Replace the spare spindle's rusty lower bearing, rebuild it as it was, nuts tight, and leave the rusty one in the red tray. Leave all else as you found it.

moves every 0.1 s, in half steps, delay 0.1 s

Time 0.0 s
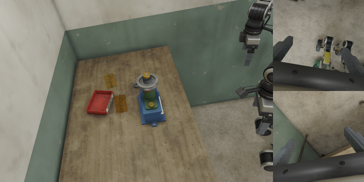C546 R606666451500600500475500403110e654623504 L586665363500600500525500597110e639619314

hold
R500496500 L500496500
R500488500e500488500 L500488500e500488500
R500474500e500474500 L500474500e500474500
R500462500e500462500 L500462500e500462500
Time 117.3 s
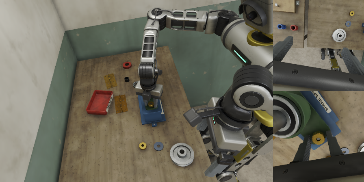C546 R493692413499600503593502462035e509620479 L526623315473596501504500600110e607589290

R500500500501586503500
R500500500501596503500
R500500500499580502500
R500500500499550502500
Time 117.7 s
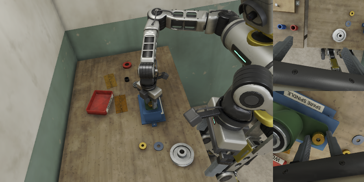C546 R492692413500600504554503416035e509620479 L526623315473596501504500600110e607589290

R500500500499524502465
hold
hold
hold
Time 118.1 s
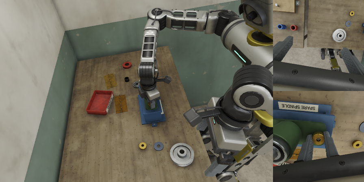C546 R492692413499600503540503408024e509620479 L526623315473596501504500600110e607589290

R500500500501482498500
R500500500501450498500e500494500
R500500500501426498500
R500500500502416496500
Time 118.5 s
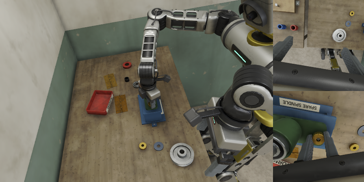C546 R492692413499600503560503420024e509620479 L526623315473596501504500600110e607589290

R500498500501434498500
R500494500498468499500
R500492500
R500494500500500500500
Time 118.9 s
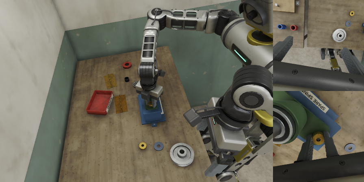C546 R493692413499600503585502448024e509620480 L526624315473596501504500600110e607589290

hold
hold
R500476500
R502456496
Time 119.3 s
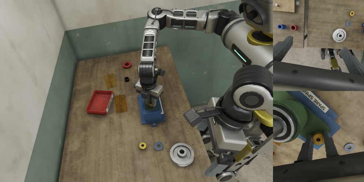C546 R493691413500600503585502448024e509619480 L526623315473596501504500600110e607589290

R510462481
R522486462
R532514442
R541536431
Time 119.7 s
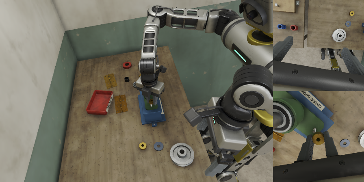C546 R496685407499600504585502448024e508618474 L526623315473596501504500600110e607589290

R542552429e492522426
R540560433
R536566435
R536572440
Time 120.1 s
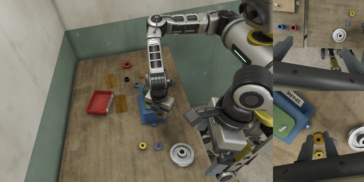C546 R504696393500600504585502448024e507624459 L526623315473596501504500600110e607589290

R530576448
R524576458
R516566474
R508550489
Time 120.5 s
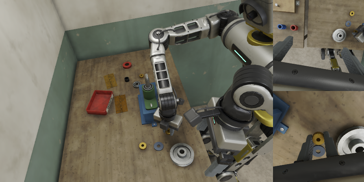C546 R510712382500600504585502448024e509634448 L526623315473596501504500600110e607589290

R502526496500502500500
hold
hold
hold
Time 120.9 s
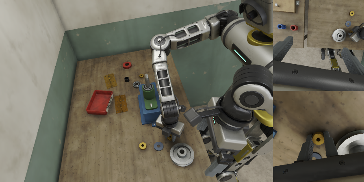C546 R511717382499600504585503447024e509636447 L526623315473596501504500600110e607589290

R500502500500500500511
hold
hold
hold
R500484500
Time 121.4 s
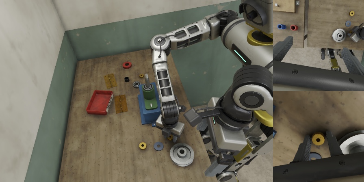C546 R511717381499600504585503447035e509636447 L526623315473596501504500600110e607589290

R499454502500502500500
R497424505498508499504
R494406511498514499500
R492398519500518500503
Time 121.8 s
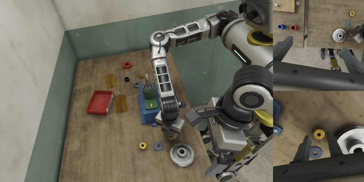C546 R510706382500600503583502444039e508628450 L526623315473596501504500600110e607589290

R490396524500522500500
R488398532500524500504e500438543
R484402539500524500500e504438545
R481404544499526502504
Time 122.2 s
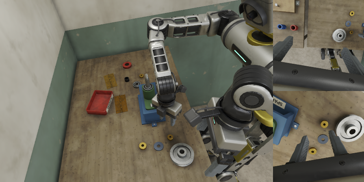C546 R508684388500600502572502431046e508615459 L526623315473596501504500600110e607589290

R479410552497526501500
R475416561498526499505
R471422568500526500500
R470430575500526500503
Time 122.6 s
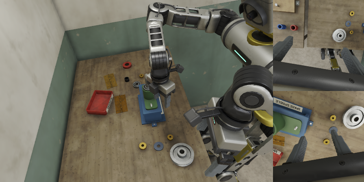C546 R503665400500600501558501418055e510606473 L526623315473596501504500600110e607589290

R466440582500526500500
R463458587500524500503
R462480590500520500500
R466512582498514499500e524510567
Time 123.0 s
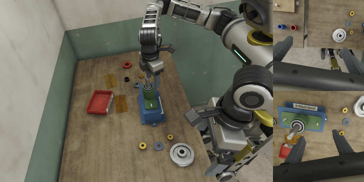C546 R496654417499600500542500409061e515605489 L526623315473596501504500600110e607589290

R475546566500510500500e516524551
R483574541e506534532
R492596519501502498500e497540514
R497594505
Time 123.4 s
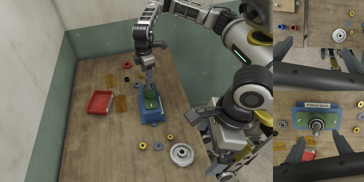C546 R491665429500600500536500407061e516611497 L526623315473596501504500600110e607589290

R500578500
R501548498
R501522498
hold
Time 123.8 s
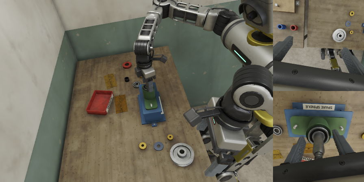C546 R491679430501600500536500407061e515616497 L526623315473596501504500600110e607589290

hold
hold
R500498500500500500460
R500498500500500500460
R500502500500500500460
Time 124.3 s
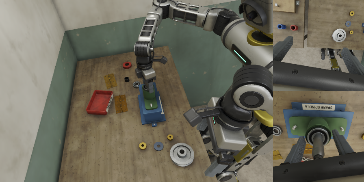C546 R491679430500600500536500407045e515616497 L526623315473596501504500600110e607589290

R500502500500500500490
R500496500500500500490
R500488500500500500490
R500476500
R500464500
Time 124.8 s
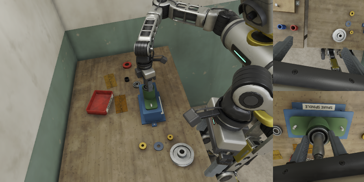C546 R491679430501600500536500407045e516616497 L526624315473596501504500600110e607589290

R500456500
R500454500
R501446498
R501448498
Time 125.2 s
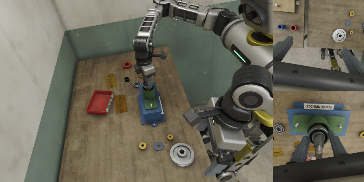C546 R491671430501600500536500407045e516613497 L526623315473596501504500600110e607589290

R501454498
R500458500
R500458500
R500460500
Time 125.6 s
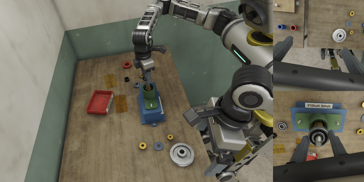C546 R491665430501600500536500407045e517611497 L526623315473596501504500600110e607589290

R500450500
R501440503e506472497
R498448512500502500500e510472503
R490458531500506500500
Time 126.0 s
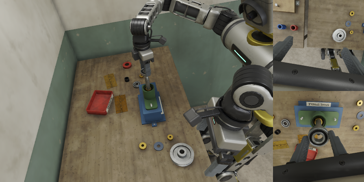C546 R490653430500600500536500407045e517607497 L526623315473596501504500600110e607589290

R481482558501510498500
R473510581501516498500
R470538592500520500500
R470552592502524501500
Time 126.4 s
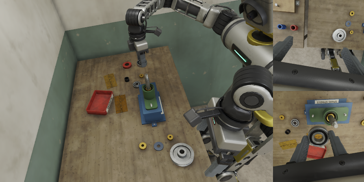C546 R485653446500600499525499403045e523608507 L526624315473596501504500600110e607589290

R470562588502524501500
R469566585500526500500
R472568584500528500500e529524535
R473572581500528500500
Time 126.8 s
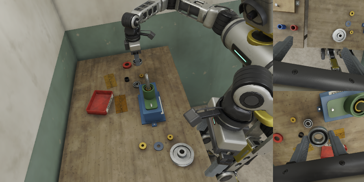C546 R479667464500600500506500400045e529615516 L526624315473596501504500600110e607589290

R473572578500528500500
R473576576500528500500
R474578575502526501500
R474578575502526501500
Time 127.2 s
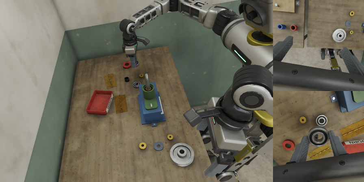C546 R473683481501600500486500401045e533621520 L526623315472596501504500600110e607589290

R476580571500524500500
R477584569499522502500
R478586563499520502500
R480588560502516501500
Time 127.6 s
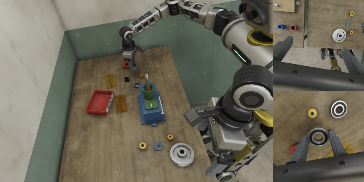C546 R468701495500600499469499405045e533627520 L526623315472596501504500600110e607589290

R483582545502510501500
R491568527
R496544512
hold
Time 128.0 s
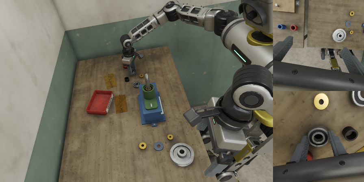C546 R466716502500600500465500406045e530633518 L526623315473596501504500600110e607589290

hold
hold
R500504500500500500517
hold
hold
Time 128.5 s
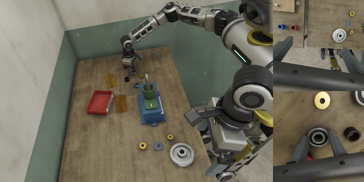C546 R465716502500600500465500406062e530633517 L526623315473596501504500600110e607589290

hold
R502494496
R504472488496504500500e503484506
R509450475491512500500
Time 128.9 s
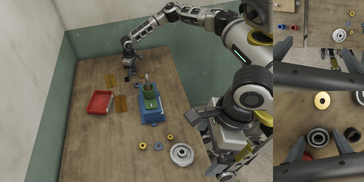C546 R466716502500600500465500406062e531632518 L526623315473596501504500600110e607589290

R519436451484526501503
R527436431478540500505
R531440419471548496500
R534448414466552491500
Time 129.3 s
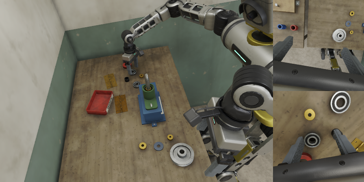C546 R470703491498599487445488417067e537628523 L526623315473596501504500600110e607589290

R533454411464556488500
R532456408463558485504
R535458408462558482500
R535462408460556477503
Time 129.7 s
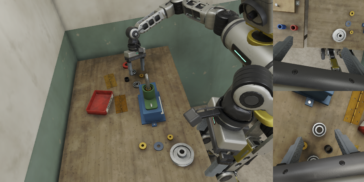C546 R476694474497594465419477446071e541627526 L526623315473596501504500600110e607589290

R533464407461552475500e511496508
R534468405463548472500e506498505
R535472403465542472500e499498502
R532476404468536474500
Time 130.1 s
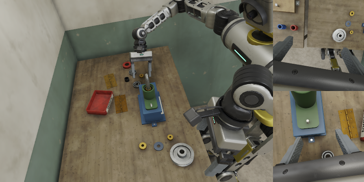C546 R485685452495580440401487491074e544627528 L526624315473596501504500600110e607589290

R528484404476526481500
R524498411485516485503
R514512430
R505522453
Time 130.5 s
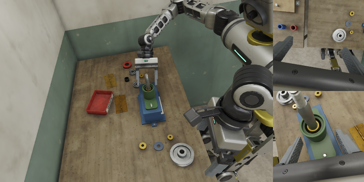C546 R490683432494571430400500509077e538628524 L526623315473596501504500600110e607589290

R500518478
R501508494
hold
hold
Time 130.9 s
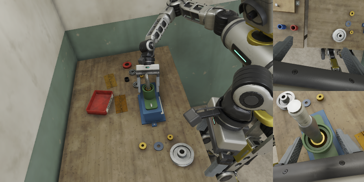C546 R491686428494571430400500509077e536628522 L526623315473596501504500600110e607589290

R497500501500500500460
R499500502500500500460
R500500500500500500460
R500500500500500500490
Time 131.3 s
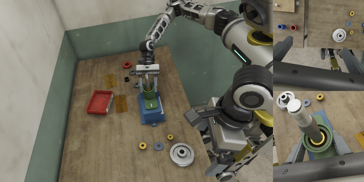C546 R491686428493571430400500509057e536628522 L526623315473596501504500600110e607589290

R500494500500500500490
R500468500500500500490
R500434500
R499398497
R500380500e512464507
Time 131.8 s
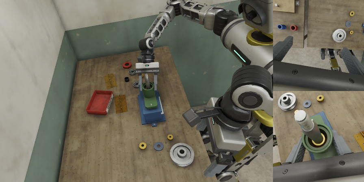C546 R491678428494572431400500509057e537626523 L526623315473596501504500600110e607589290

R499374502
R500374500
R500378500
R497384496
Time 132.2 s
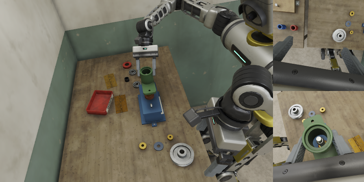C546 R491654428494572431400500509057e538619523 L526623315473596501504500600110e607589291

R495406484497504501500
R493434467500508500500
R489476440503514499500e463466463
R482508418505520498500e451466447
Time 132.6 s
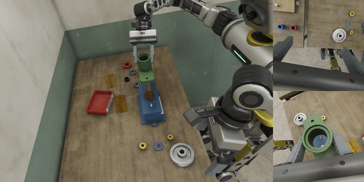C546 R490638423491572431401501513057e533612518 L526623315473596501504500600110e607589290

R482536409506524497500e448468439
R479546410505528498500e449472430
R482554414505532498500e452470423
R483558416505536498500e454470415
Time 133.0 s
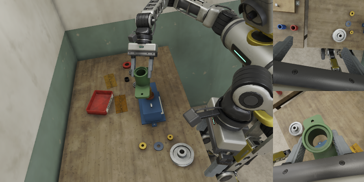C546 R485647404480576438405501532057e522606503 L526624315473596501504500600110e607589290

R482562418504538500500e456476407
R481562420502538501500e460484400
R484564424501536503500
R484564424501538503500
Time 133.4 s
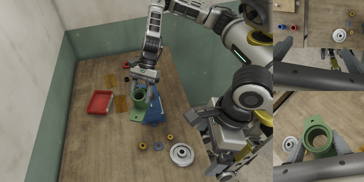C546 R481661387465578448417500556057e513603482 L526624315473596501504500600110e607589290

R484566424498538504500
R483570425497536505500
R484570428496534507500
R484570428495534506500
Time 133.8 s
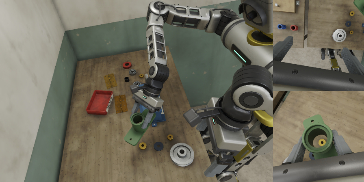C546 R478677370450577459435498576057e508612458 L526624315473596501504500600110e607589290

R485572429494532508500e506568397
R484574431494528508500e517566398
R485576434496520507500e527572406 Le500498500
R486576441497514505500e532572417
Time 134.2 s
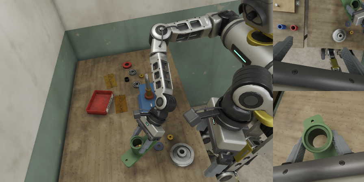C546 R475692357440573467452500588057e510623441 L526623315473596501504500600110e607589290

R491566457498508504500e530560439
R493546474
R496522491
hold
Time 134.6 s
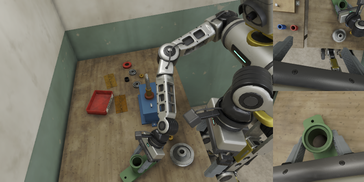C546 R473707346437571471458500591057e517637427 L526624315473596501504500600110e607589291

hold
hold
R498502504499500502519
hold
hold
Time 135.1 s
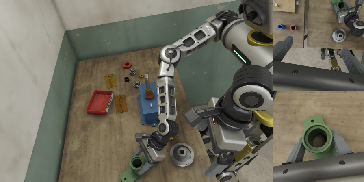C546 R472707346436570470458500591075e517637427 L526623315473596501504500600110e607589291

hold
R513492505
R531468514
R549444528501498498500
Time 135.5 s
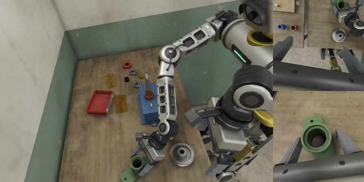C546 R474706347436570470458500591076e515634429 L526624315473596501504500600110e607589290

R560432541501494498497
R563428551501490498500
R563430560501490498497e481432562
R560434567504488497494e486430570
